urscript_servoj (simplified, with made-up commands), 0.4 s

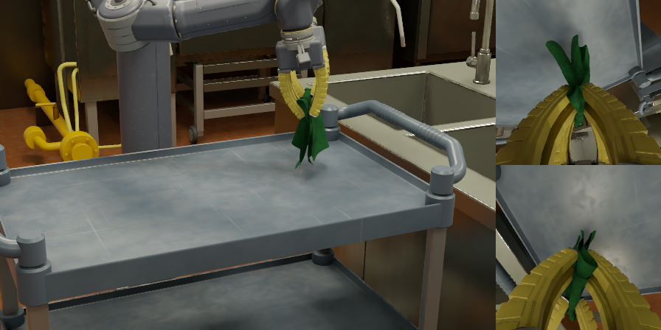R joints 69 32 -58 72 104 -113 -54, 743 -277 972, 14 9 -99, -83 -54 -16, 3. L joints 91 -3 -108 70 -118 53 -170, 706 -217 984, 40 -39 -83, 83 53 16, 4. Camera 1636 -1638 1466, -57 74 -35, 79 61 1
right: servoj([1.1963, 0.5664, -1.0203, 1.2591, 1.8111, -1.9798, -0.9393])
right: rq_move(249)
left: servoj([1.5926, -0.0605, -1.8813, 1.2258, -2.0680, 0.9197, -2.9709])
left: rq_move(246)

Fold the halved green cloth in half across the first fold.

right: servoj([1.0703, 0.6798, -0.9451, 1.4562, 1.7001, -1.8145, -0.9798])
right: rq_move(243)
left: servoj([1.6039, -0.1079, -1.9549, 1.3050, -2.2596, 0.9437, -2.7712])
left: rq_move(241)
